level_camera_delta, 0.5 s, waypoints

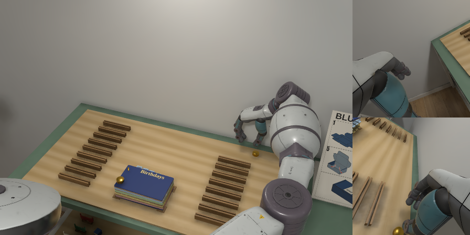R 276 912 1069, 0 100 0, -81 0 58, 34, tips 21 31 154, 34 85 155, 9 85 154. L -709 742 991, 0 100 0, -21 0 -98, 119, tips 21 13 152, 30 -130 154, 6 -130 154. Base. Camera 985, 0 61 80, 100 -1 0

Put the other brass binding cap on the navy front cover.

R531512488500500500499t500500500m500499500 L500500500 B500500500
